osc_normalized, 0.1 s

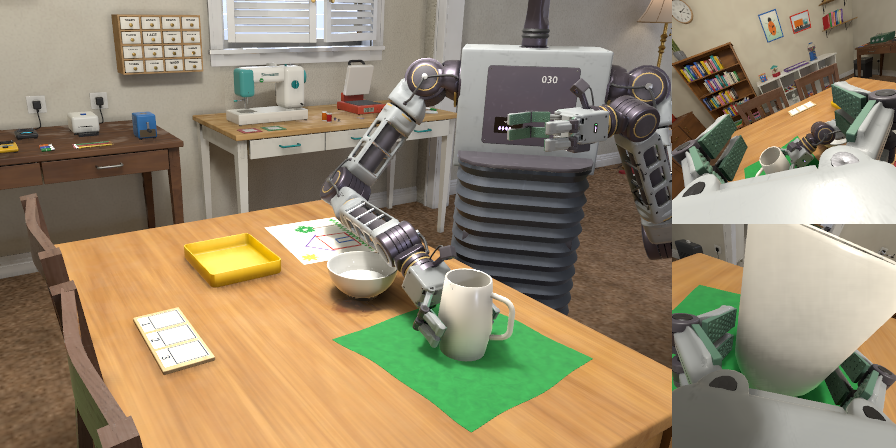R 679 -100 45, 67 64 -38, 70 -72 1, 112. L 485 -28 363, 49 -87 -7, -87 -49 -4, 112. Camera 1625 -110 571, -91 -22 -34, -24 97 1

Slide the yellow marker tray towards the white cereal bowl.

[-0.023, -0.016, 0.018, 0.000, 0.000, 0.000, -1.00, 0.003, -0.008, -0.006, 0.027, 0.021, -0.014, -1.00]
